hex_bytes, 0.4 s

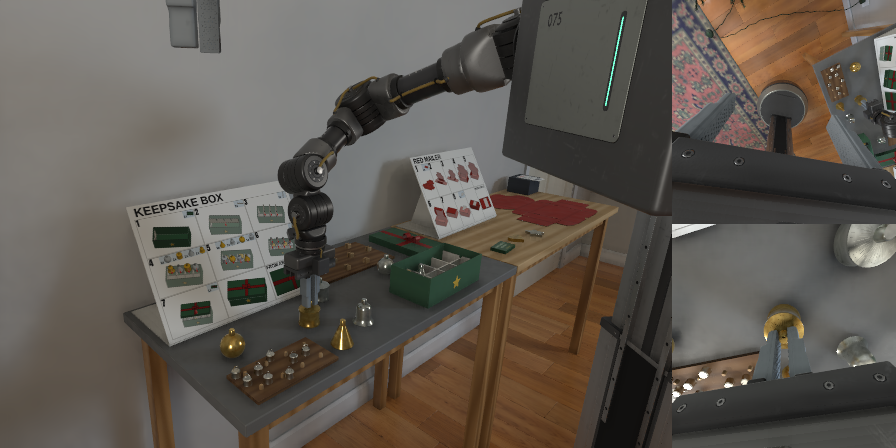R -46 486 935, 0 100 0, 71 0 70, 10. L -126 -27 459, -1 100 0, -8 0 100, 110. Base. Camera 546, 1 31 95, 100 -3 0

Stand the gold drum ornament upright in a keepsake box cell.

7FD804733800800800FFF800800800800800800000800800800
